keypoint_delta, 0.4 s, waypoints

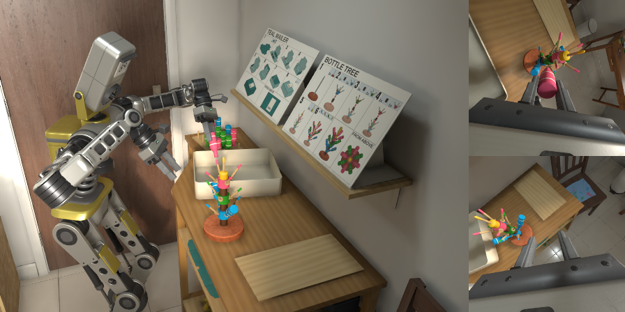R -179 673 1144, 60 79 -8, -13 0 -99, 43. L -78 716 1473, 25 80 -55, -41 -43 -81, 33. Base. Camera 1047, 1 47 88, 100 -1 0

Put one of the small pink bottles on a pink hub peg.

R500501500 L497494482503493497501491487 B500500500
